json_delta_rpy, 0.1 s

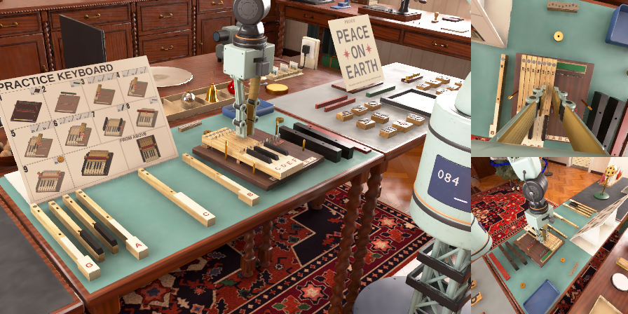R 377 -515 84, 0 0 -100, -100 -6 0, 19. Base. Camera 1239 386 624, -60 -66 -45, -75 66 3

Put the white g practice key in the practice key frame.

{"arm": {"position": {"x": 18.6, "y": -0.2, "z": 8.1}}}
